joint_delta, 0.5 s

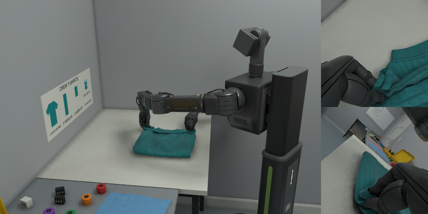R joints 56 34 -74 94 118 -60 -73, 412 10 36, -15 35 -92, -35 85 38, 0, tips 12 32 105, 18 41 105, 4 40 106, -11 38 102, -23 39 92. L joints 82 23 -95 55 92 -64 -10, 634 152 35, -27 24 -93, -70 61 36, 0, tips 12 -30 105, 18 -43 106, 1 -43 105, -10 -38 102, -23 -40 92. Torso joints 651. Base. Camera -613 1293 775, 66 -67 -34, -72 -70 -3

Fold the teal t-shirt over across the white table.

R506465506451505485483500t505535481i497480490m500490494r500500500l500500500 L504517494561485497542500t505464480i497521489m503510494r500501501l499500500 B500500500
